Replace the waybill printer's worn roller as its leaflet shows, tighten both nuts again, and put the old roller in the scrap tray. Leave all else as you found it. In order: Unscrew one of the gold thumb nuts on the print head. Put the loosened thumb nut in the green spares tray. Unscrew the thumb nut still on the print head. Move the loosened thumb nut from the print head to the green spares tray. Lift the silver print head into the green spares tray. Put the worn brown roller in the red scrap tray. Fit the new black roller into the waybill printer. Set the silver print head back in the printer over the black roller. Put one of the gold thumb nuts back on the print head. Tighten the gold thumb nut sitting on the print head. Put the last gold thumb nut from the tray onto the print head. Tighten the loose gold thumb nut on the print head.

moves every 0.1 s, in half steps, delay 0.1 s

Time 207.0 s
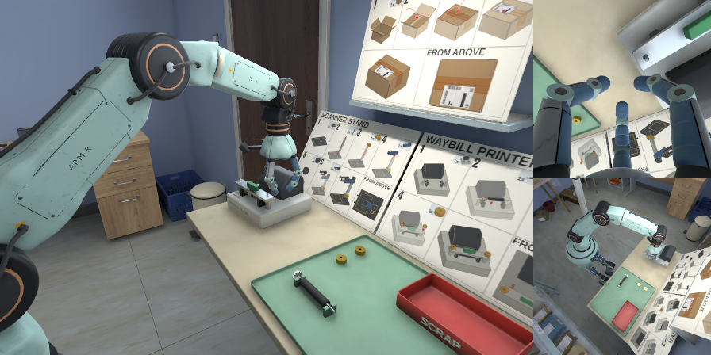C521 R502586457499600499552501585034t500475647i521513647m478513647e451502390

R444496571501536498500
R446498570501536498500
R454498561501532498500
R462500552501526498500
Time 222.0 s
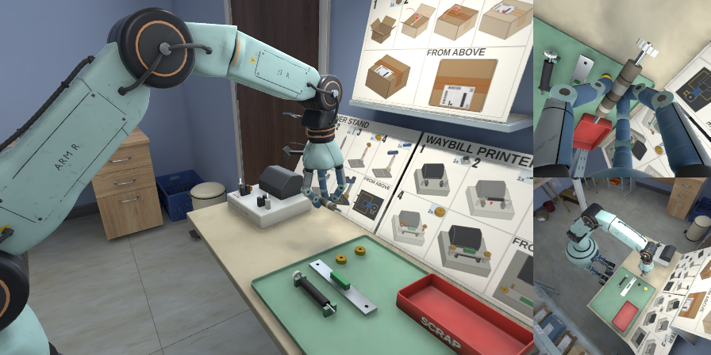C521 R530583425507600501586493550009t500479646i504506645m493506644e457497376

R567512419499502502500
R567512419499504502500
R568514418500504500500
R567516419502502501500
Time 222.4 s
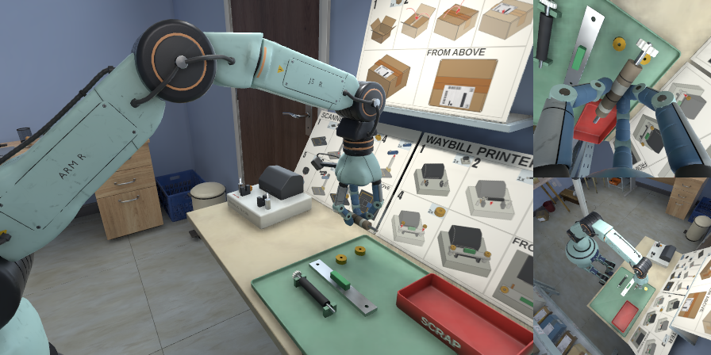C521 R547586405505600501588495547009t500479646i504506645m493506644e466501370

R567520419503502499500
R567522419
R565524421501500498500
R565526421502500497500
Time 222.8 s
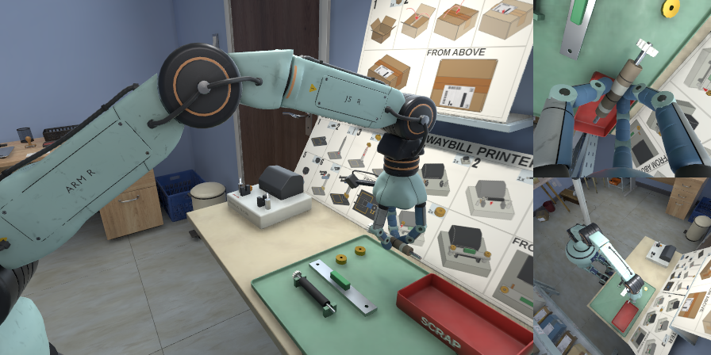C521 R561590388505600502588494547009t500479646i504506645m493506644e475508362

R565528421503500495500
R561528425503498495500
R551526435503498495500
R545522446502498494500
